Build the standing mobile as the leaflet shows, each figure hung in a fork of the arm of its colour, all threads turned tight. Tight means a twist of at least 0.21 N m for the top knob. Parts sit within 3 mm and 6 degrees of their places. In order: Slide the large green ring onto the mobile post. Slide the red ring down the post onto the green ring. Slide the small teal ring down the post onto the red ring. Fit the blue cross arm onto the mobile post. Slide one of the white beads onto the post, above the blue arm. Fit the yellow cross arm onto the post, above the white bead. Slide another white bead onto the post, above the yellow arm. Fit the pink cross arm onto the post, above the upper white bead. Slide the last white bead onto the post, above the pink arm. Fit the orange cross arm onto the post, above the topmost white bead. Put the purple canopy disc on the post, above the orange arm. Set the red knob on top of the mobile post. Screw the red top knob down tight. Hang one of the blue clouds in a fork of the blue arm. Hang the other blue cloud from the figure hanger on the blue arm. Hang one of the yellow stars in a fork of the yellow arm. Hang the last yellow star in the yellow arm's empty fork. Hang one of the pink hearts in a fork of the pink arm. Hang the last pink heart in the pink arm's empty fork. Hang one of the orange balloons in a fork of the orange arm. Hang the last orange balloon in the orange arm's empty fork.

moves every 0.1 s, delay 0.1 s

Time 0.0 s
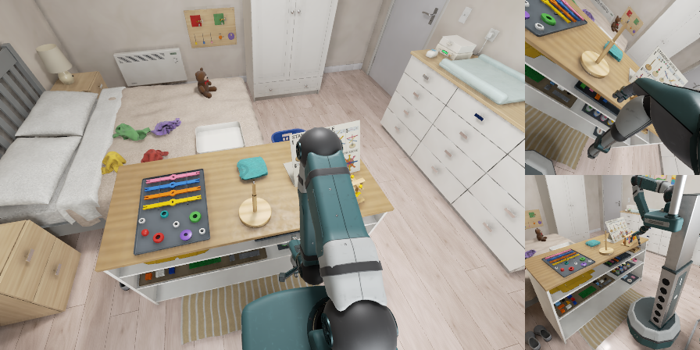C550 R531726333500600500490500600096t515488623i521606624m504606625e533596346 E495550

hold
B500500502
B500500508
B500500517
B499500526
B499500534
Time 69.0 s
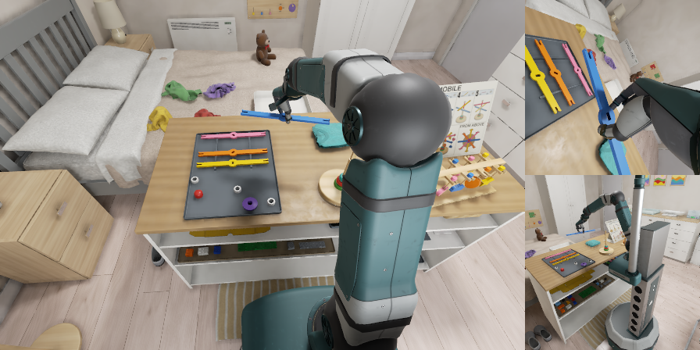C550 R522621413518598510462498593022t515521624i515572626m506544568e537542299 E495550

R549479473499509500500
R550483472500510500500
R550487472500510500500
R552492471499511500500
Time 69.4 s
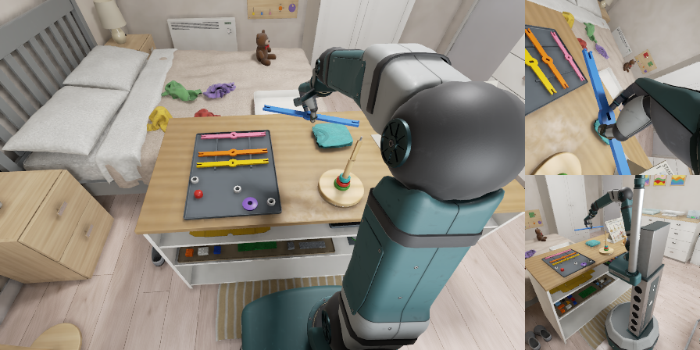C550 R540612402519598508474497597022t515521624i515572626m506544568e541537286 E495550

R553496471499511499500
R553500470499512499500
R553503470499512500500
R553506470499513500500
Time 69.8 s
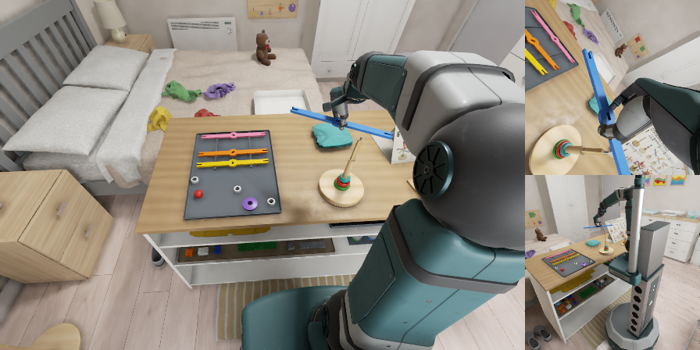C550 R560610390520598504489498599022t515521624i515572626m506544568e543535275 E495550

R553509471500513500500
R552511471500513499500
R548512473500512499500
R539510479499510500500
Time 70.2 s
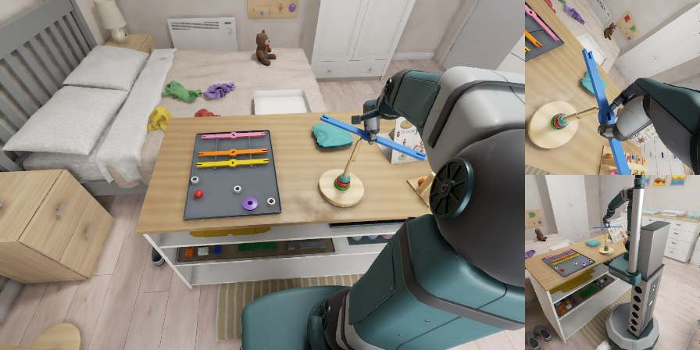C550 R580613378521598501507498600022t515521624i515572626m506544568e543535269 E495550

R529507485499507500500
R517504492500504500500
hold
hold
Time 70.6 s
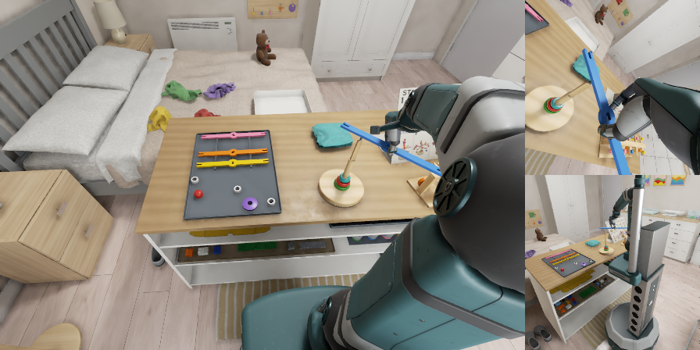C550 R591616372520598498518498598022t515521624i515572626m506544568e543534268 E495550

hold
hold
hold
R501501501499497497500
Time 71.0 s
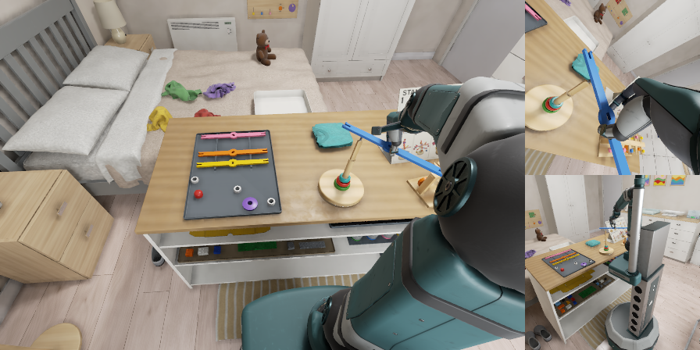C550 R592616372521598498518498598022t515521624i515572626m506544568e543534268 E495550

R502502503499494495500
R503503505499491492500
R503504506499489490500
R503505506500487488500
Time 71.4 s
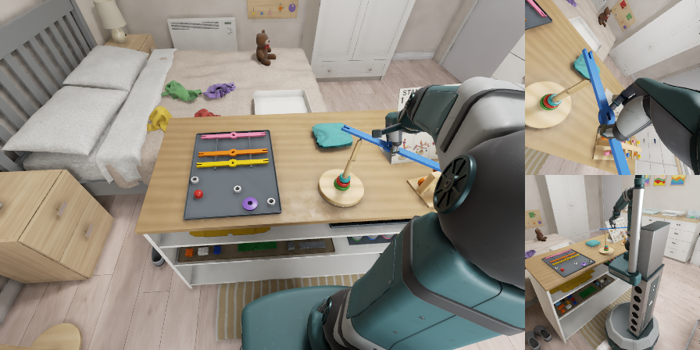C550 R593617373527596499511498599022t515521624i515572626m506544568e544535269 E495550

R503506507500487487500
R503507507500487487500
R503507507501488487500
R502505506502488487500
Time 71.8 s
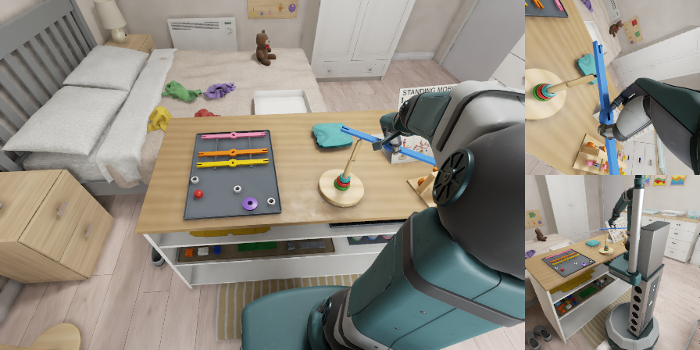C550 R595619376543590505492498600022t515521624i515572626m506544568e544535271 E495550

R501504506503489487500
R501502506503489486500
R501502506504490486500
R500502505504490486500
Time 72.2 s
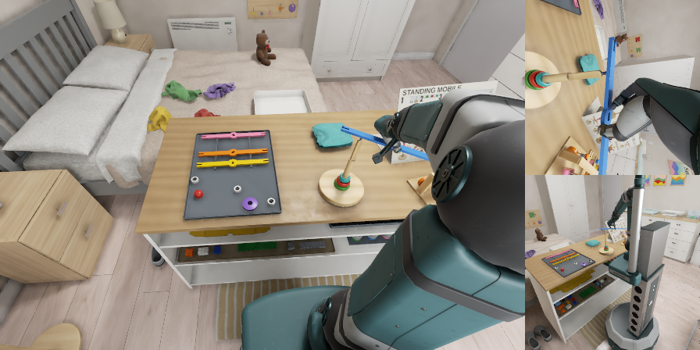C550 R596620379557580516476498597022t515521624i515572626m506544568e545535272 E495550

R500503504505491486500
R500502504505492486500
R500502504505493486500
R500502503504495489500
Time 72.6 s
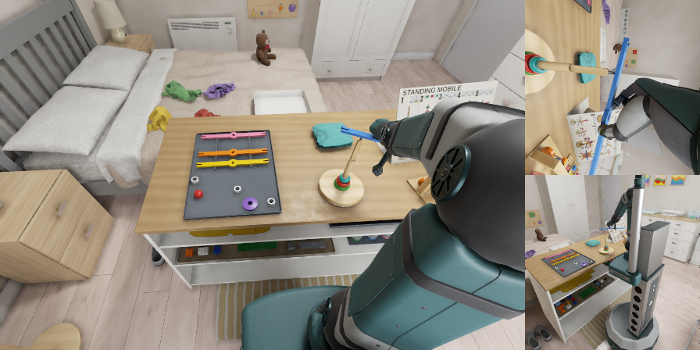C550 R597621381569566529463498593022t515521624i515572626m506544568e545535272 E495550

R499500502503496493500
R495493502502497496500
R489488502501497499500
R479490503500495500500
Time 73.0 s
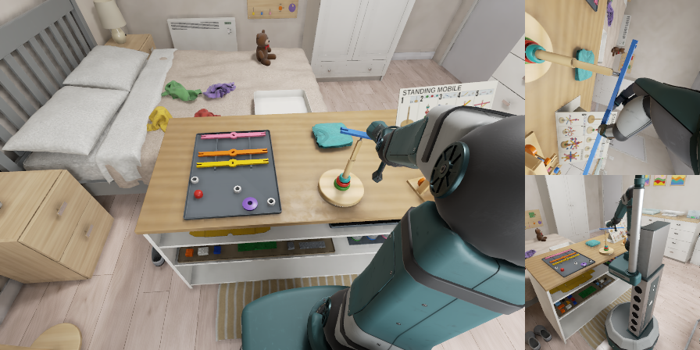C550 R596620382575556536457499590022t515521624i515572626m506544568e545535273 E495550

R470495504500493500500
R465498505500492500500
R465499504500492500500
R470499504500493500500
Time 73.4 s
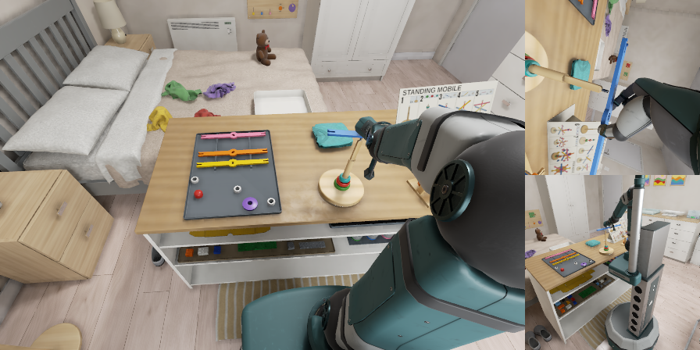C550 R585617384571556542450499586022t515521624i515572626m506544568e543534269 E495550

R477500503500495501500
R487500502
hold
hold
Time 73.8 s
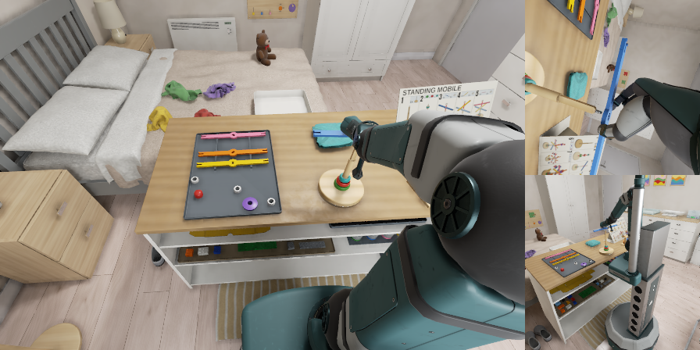C550 R576617385568556547444498583022t515521624i515572626m506544568e542534267 E495550

hold
R499503500498498498500
R499506500496497496500
R500509500
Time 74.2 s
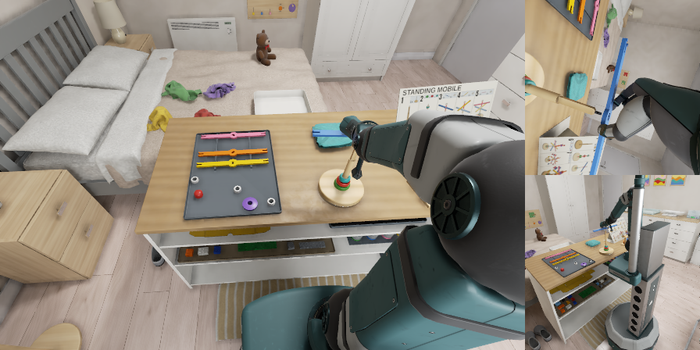C550 R576617385568556547443499582022t515521624i515572626m506544568e542534267 E495550

R500511500498499498500
R500510500
R500509500
R500507500
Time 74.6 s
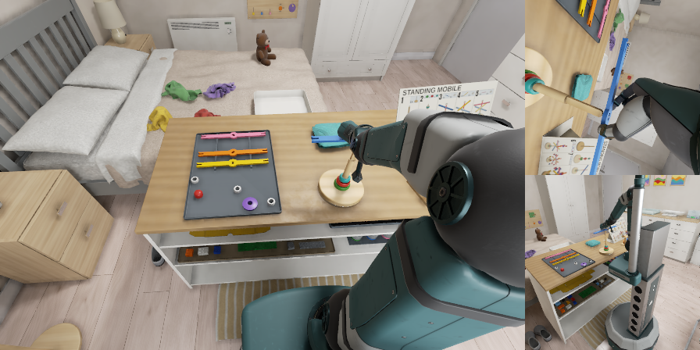C550 R576621385569555547441504581022t515521624i515572626m506544568e543535270 E495550

R500506500
R500505500
R500506500
R500506500
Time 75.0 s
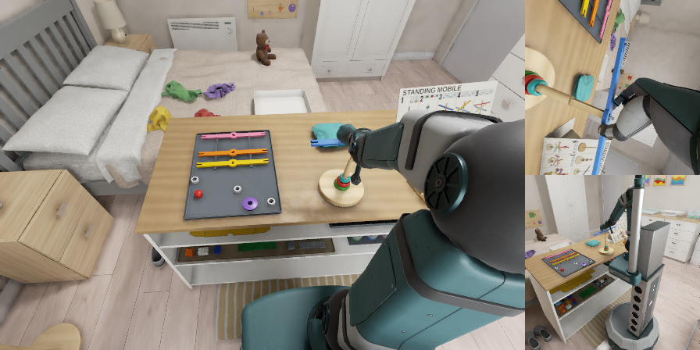C550 R576624386569555547441504581022t515522624i515572626m506544568e543535272 E495550

R500506500t501503500
R500504499
hold
hold
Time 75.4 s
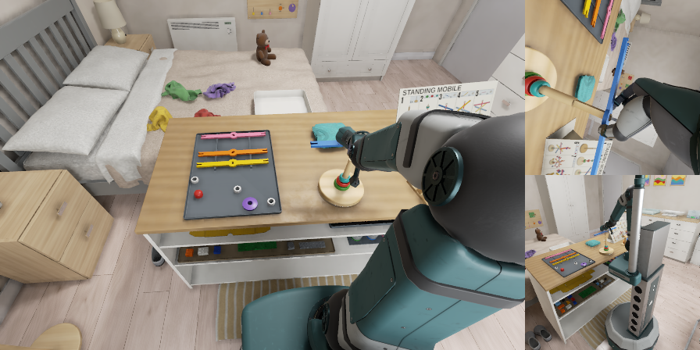C550 R576626386569555547441504581022t514521624i515572626m506544568e543535273 E495550

hold
R500507500
R500513500
R500516500
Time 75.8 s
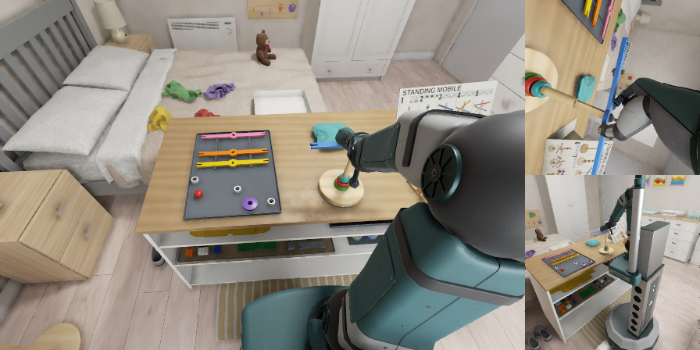C550 R576627386569555547441504581022t514521624i515572626m506544568e544535274 E495550

R500516500
R500515500
R500516500
R500516500
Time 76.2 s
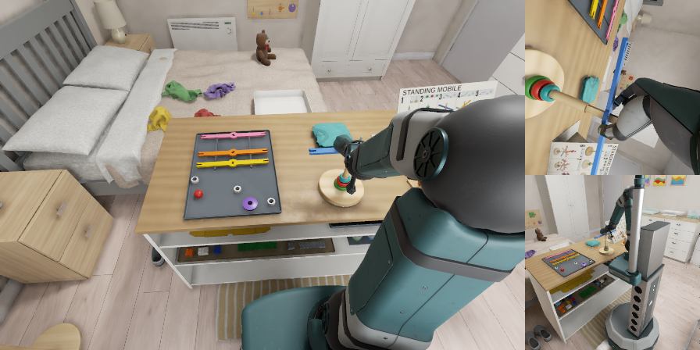C550 R576634386569555547441504581022t515521624i515572626m506544568e545536280 E495550

R500516499
R500516499
R500515499
R500513500
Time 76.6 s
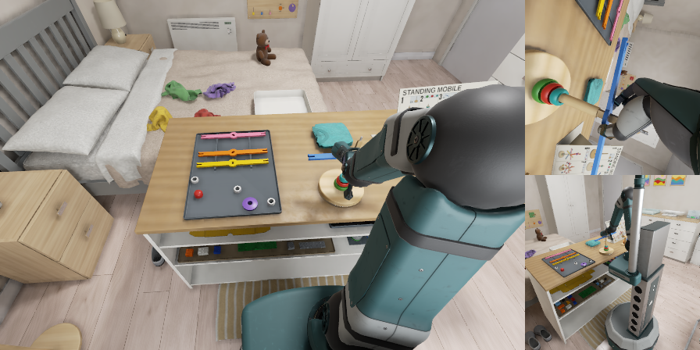C550 R576641385569555547441504581022t515522624i515572626m506544568e546537285 E495550

R500509500t501502499i500497499
R500505500t500501500i500499500
Rt500499500i500501500
Rt500497500i500503500
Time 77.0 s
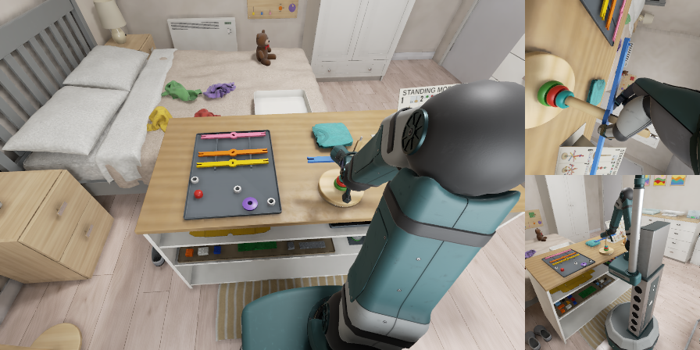C550 R576644386569555547441504581023t515521624i515573626m506544568e547538289 E495550

Rt500495500i500505500
Rt500493500i500507500m500499503
Ri500505500m500499505
Rt500497500
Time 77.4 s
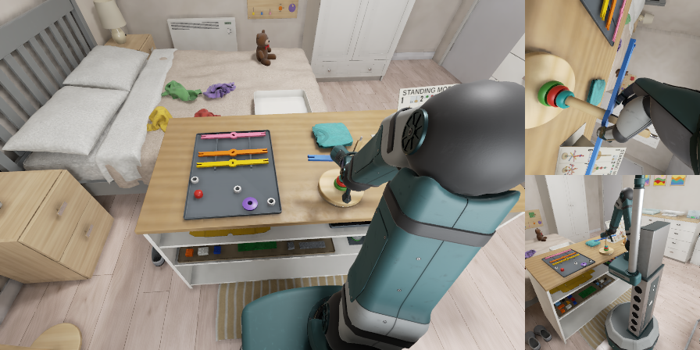C550 R576644385569555547441504581031t515515624i515579626m506544569e547538289 E495550

Rm500500503
Rm500500502
hold
hold
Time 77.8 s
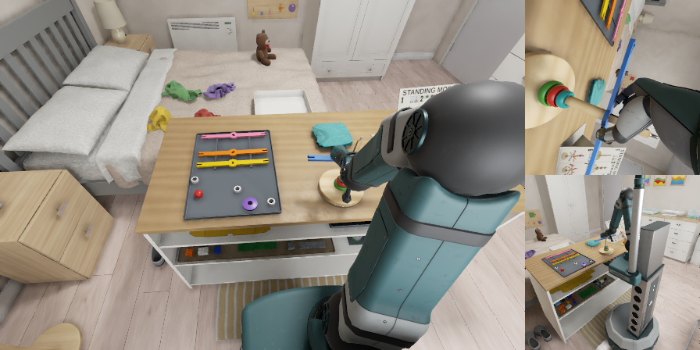C550 R576644385569555547441504581033t515514624i515580626m506543573e547538289 E495550

hold
hold
hold
hold
